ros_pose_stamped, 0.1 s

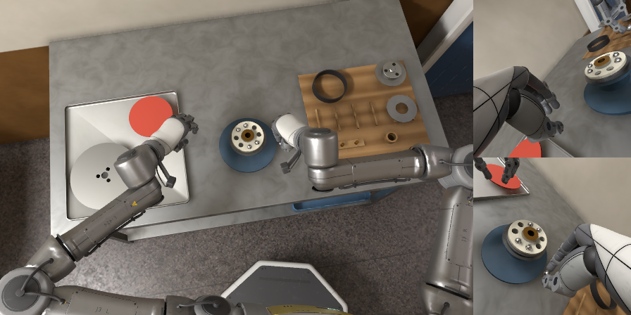R 567 92 122, -1 -1 -100, 84 55 -1, 2, tips 16 37 134, 17 62 135, 7 48 70, -11 45 62. L 571 359 113, 30 -16 -94, -84 43 -34, 22, tips 15 -32 134, 25 -70 136, 6 -69 136, -11 -70 131. Base. Camera 198 177 1138, 29 4 -95, 7 -100 -2
right_pose: {position: {x: 0.5666, y: 0.0924, z: 0.1218}, orientation: {x: -0.475, y: -0.880, z: 0.006, w: 0.001}}
right_gripper: {position: 0.0017}
right_thumb: {thumb_x: 0.0164, thumb_y: 0.0374, thumb_z: 0.1339}
right_index: {index_x: 0.0172, index_y: 0.0624, index_z: 0.1350}
right_middle: {middle_x: 0.0073, middle_y: 0.0482, middle_z: 0.0700}
right_ring: {ring_x: -0.0106, ring_y: 0.0455, ring_z: 0.0620}
left_pose: {position: {x: 0.5710, y: 0.3593, z: 0.1129}, orientation: {x: -0.513, y: 0.841, z: -0.148, w: 0.091}}
left_gripper: {position: 0.0217}
left_thumb: {thumb_x: 0.0154, thumb_y: -0.0316, thumb_z: 0.1343}
left_index: {index_x: 0.0247, index_y: -0.0696, index_z: 0.1356}
left_middle: {middle_x: 0.0064, middle_y: -0.0693, middle_z: 0.1357}
left_ring: {ring_x: -0.0112, ring_y: -0.0704, ring_z: 0.1313}
base: {forward: 0.0000, left: 0.0000, turn_left: 0.000}

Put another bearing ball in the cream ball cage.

right_pose: {position: {x: 0.5659, y: 0.1503, z: 0.1277}, orientation: {x: -0.455, y: -0.890, z: -0.002, w: -0.001}}
right_gripper: {position: 0.0000}
right_thumb: {thumb_x: 0.0163, thumb_y: 0.0438, thumb_z: 0.1324}
right_index: {index_x: 0.0179, index_y: 0.0562, index_z: 0.1331}
right_middle: {middle_x: 0.0073, middle_y: 0.0483, middle_z: 0.0699}
right_ring: {ring_x: -0.0106, ring_y: 0.0447, ring_z: 0.0626}
left_pose: {position: {x: 0.5710, y: 0.3593, z: 0.1135}, orientation: {x: -0.513, y: 0.841, z: -0.148, w: 0.091}}
left_thumb: {thumb_x: 0.0150, thumb_y: -0.0314, thumb_z: 0.1343}
left_index: {index_x: 0.0248, index_y: -0.0690, index_z: 0.1357}
left_middle: {middle_x: 0.0064, middle_y: -0.0695, middle_z: 0.1357}
left_ring: {ring_x: -0.0113, ring_y: -0.0705, ring_z: 0.1313}
base: {forward: 0.0000, left: -0.0001, turn_left: 0.000}
